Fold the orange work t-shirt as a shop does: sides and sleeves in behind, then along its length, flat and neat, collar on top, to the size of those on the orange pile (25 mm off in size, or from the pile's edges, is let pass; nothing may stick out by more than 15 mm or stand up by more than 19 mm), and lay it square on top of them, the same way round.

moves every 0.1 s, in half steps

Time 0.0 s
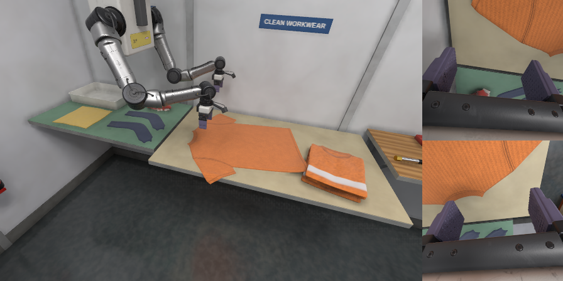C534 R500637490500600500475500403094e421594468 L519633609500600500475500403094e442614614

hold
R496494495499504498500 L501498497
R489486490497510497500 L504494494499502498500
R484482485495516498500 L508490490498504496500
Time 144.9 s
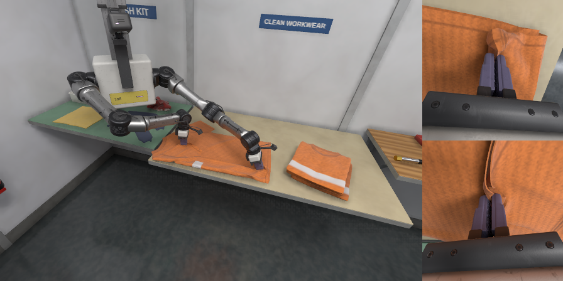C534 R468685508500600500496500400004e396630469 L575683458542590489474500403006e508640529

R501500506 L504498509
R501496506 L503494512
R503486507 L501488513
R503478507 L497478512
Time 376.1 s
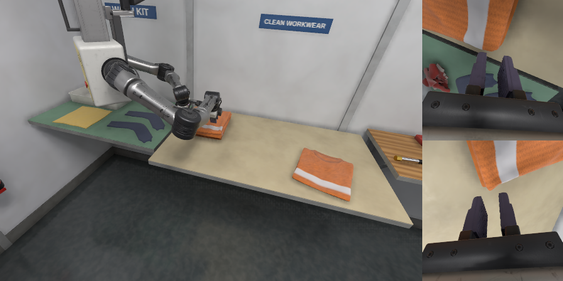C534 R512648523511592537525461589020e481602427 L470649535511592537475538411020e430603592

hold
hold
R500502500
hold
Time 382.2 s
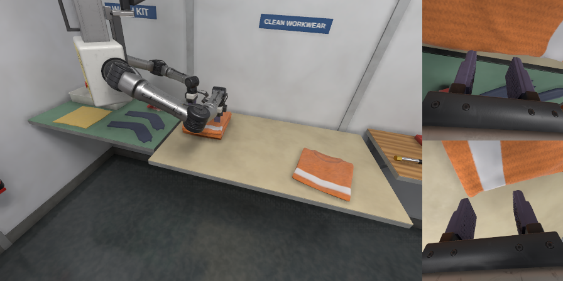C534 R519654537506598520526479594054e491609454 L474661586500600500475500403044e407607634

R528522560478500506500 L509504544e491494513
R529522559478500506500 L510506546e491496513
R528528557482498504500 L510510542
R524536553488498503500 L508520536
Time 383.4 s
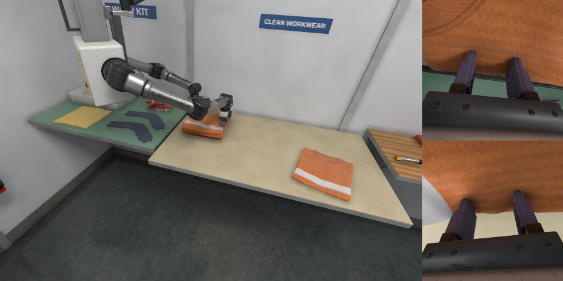C534 R530677560500600500525500597054e490615491 L477677602500600500475500403044e404613634

R499508498
hold
L500508500500498500500
hold
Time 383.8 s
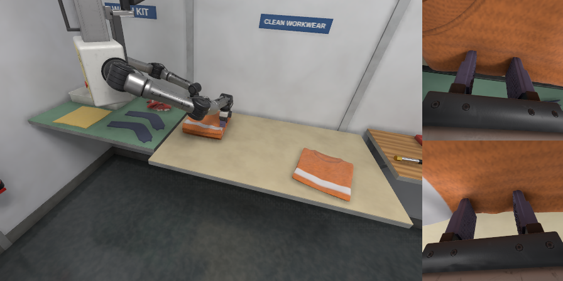C534 R530678560500600500525500597054e490615491 L477678602500600500475500403044e404613634

R499508498
L498506501
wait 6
R498488496500500500540 L499488498500500500460
R497468495 L499468498500500500490
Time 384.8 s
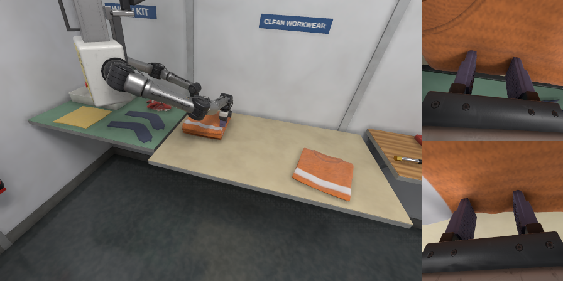C534 R530677560500600500525500597054e490615490 L477676602500600500475500403044e404613634

R494456487502500499500 L502454499500502500490
R487450477505500497500 L506450499502502499490
R480452461512500497500 L512454497500500500460
R471456447516500497500 L515458495500500500466
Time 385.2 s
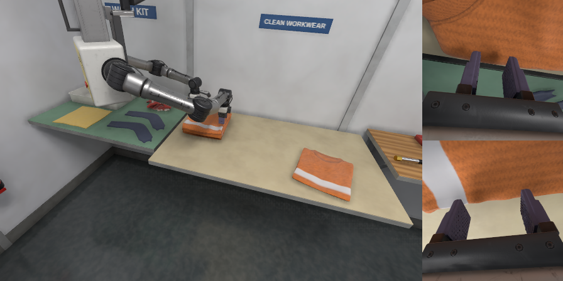C534 R527666555501600505525495597078e492612479 L478666602500600500475500403034e405609636

R465456439518500496500 L517458494
R462456436520500495500 L520456495
R458460433522500494500 L522458496
R455466430524500495500 L522464496
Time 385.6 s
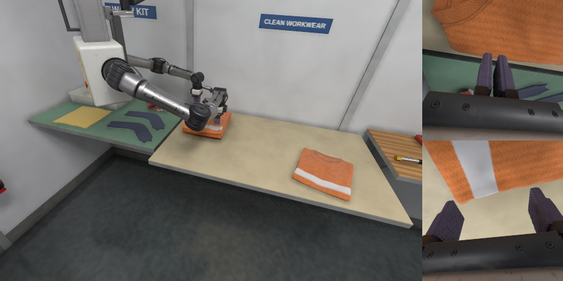C534 R520658543505598518524482595094e490610455 L482658601500600500474501403007e408604634

R450476430526500495500 L523470494
R450484430526500495500 L524476495
R452488434526500495500 L522476496
R454486438526500495500 L522478496e517480485
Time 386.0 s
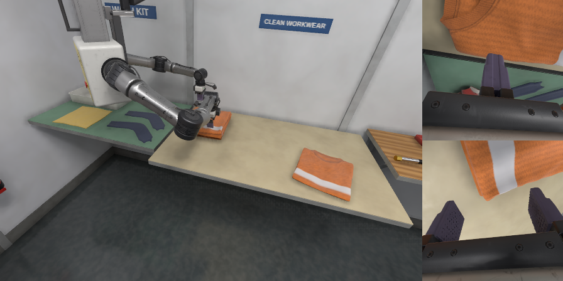C534 R509652526510592538523460589094e482605430 L488651600500600500474500403000e412601631

R458488442524500495500 L521480497e516482486
R463488449520500495500 L518482496e514486487
R469490457516500497500 L514486498
R475492465514498496500 L511488499
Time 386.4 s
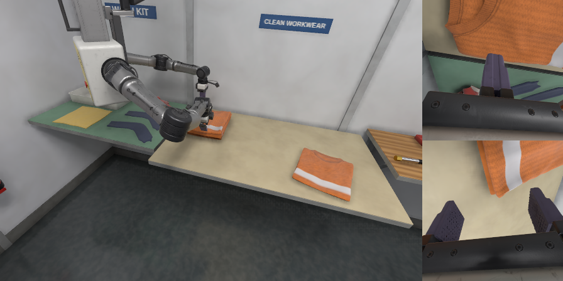C534 R500650515514584552522446581094e472595413 L492647599500600500474500403000e415597628

R485496481508498498500 L506492499
hold
hold
R500500500500500500500
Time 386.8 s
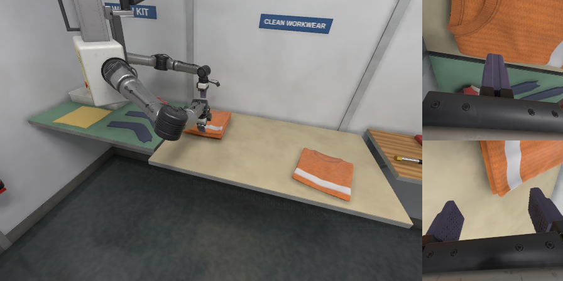C534 R498649512514582555520443580094e470592410 L493646599500600500474500403000e416597628

R500500500
R501502502 B500500499
R503502505 L498500505500498500500 B500500498
R502500508 L497500508 B499500496
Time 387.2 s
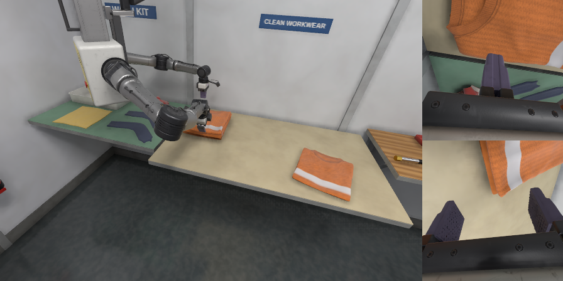C534 R499649512514582555521443580094e470593410 L493646599500600500475501403000e416597628

R501500511500498500500 L494500511500498500500 B499500495
R500500513500496500500 L491502513500498500500 B500499493
R503500516500496500500 L492502517500496500500 B500499492
R505498520500496500500 L494500520500496500500 B499500491
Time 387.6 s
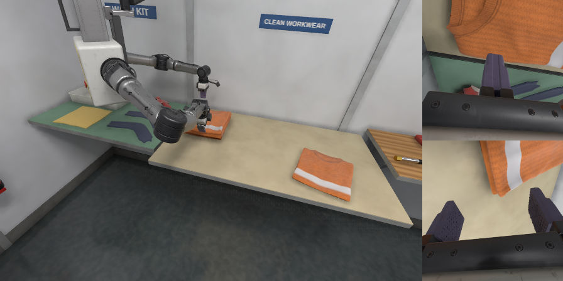C534 R499649512514582555521443580094e469595410 L493646599500600500475501403000e417597629

R500500524500496500500 L487500524500496500500 B499499489
R499502527500496500500 L483500525500494500500 B499499487
R504500527502494499500 L488500526500494500500 B498499486
R503500530500494500500 L485500529500494500500 B499499486
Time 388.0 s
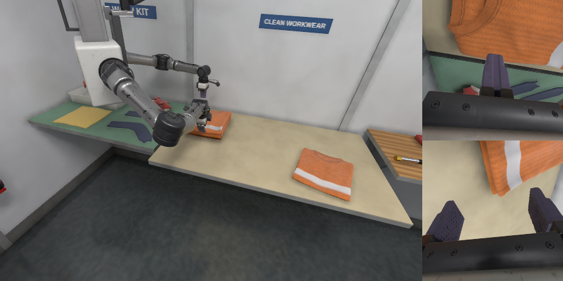C534 R498649512514582556520443579094e467599409 L493646599500600501475501403000e417597631

R502500534500494500500 L482502533498494501500 B499498485
R504498538500494500500 L483500534500494500500 B499498483
R502500539500492500500e522516529 L481500535500492500500 B498499481
R500502539500492500500 L477500537500492500500e477496531 B498499481
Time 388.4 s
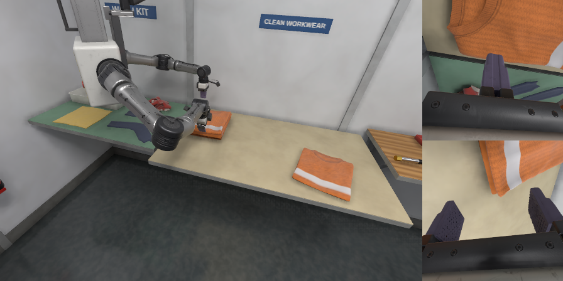C534 R499649512514582555520443579094e466603410 L493646599500600500475500403000e418598633

R499502542500492500500 L475500542500492500500e477496531 B499498480
R505500544500492500500 L481498544500492500500e473496532 B499498479
R506498546500492500500 L478500543500492500500 B498498478
R499500547500492500500 L474500545500490500500 B498498478
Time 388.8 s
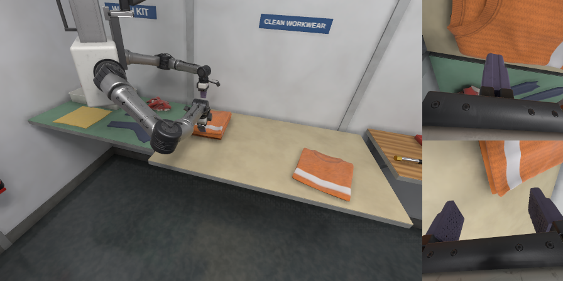C534 R499649513514582555521443579094e464608410 L493646599501600500475500403000e419597636

R500500548500490500500 L473502546500490500500 B498498477
R505500548500490500500 L475500547500490500500 B498498477
R504500551500490500500 L473498547500490500500 B498498476
R501500550500490500500 L472500548501490502500 B499497476
